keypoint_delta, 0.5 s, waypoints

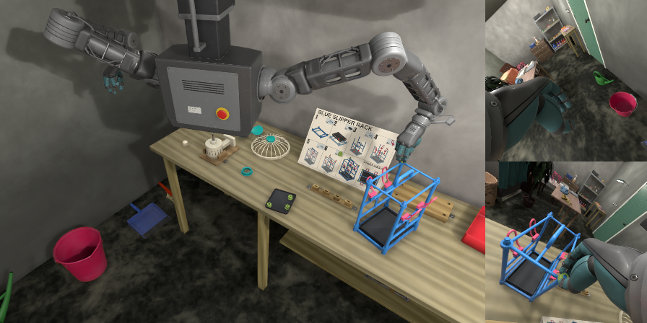R 606 784 963, -1 100 -1, -81 -1 -59, 10, tips 15 33 124, 24 56 125, 6 59 126, -10 43 56. L -586 625 1309, -1 100 0, 56 1 83, 26, tips 15 -26 124, 24 -68 126, 6 -67 125, -10 -40 66. Base. Camera 1078, -2 63 78, 100 3 0

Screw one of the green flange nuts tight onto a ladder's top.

R500499500499499509500499491t500496500i500504500m500504500r500500500 L500500500503500504497500497t500501500i500499500m500499500r500500500 B500500500
